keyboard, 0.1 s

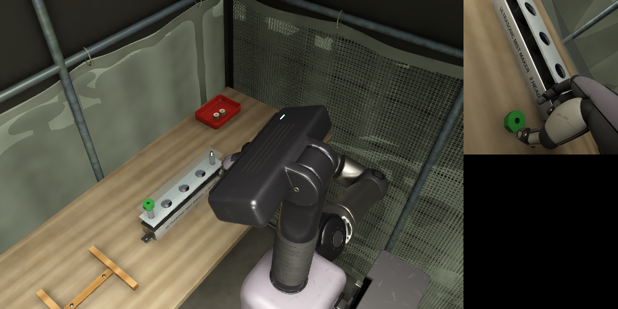R -5 922 809, 0 100 0, -97 0 22, 27, tips 13 12 104, 12 67 105, 5 36 62, -8 34 55. Base. Camera 977, -1 71 71, 100 1 0

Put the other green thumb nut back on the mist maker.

> f1 x1
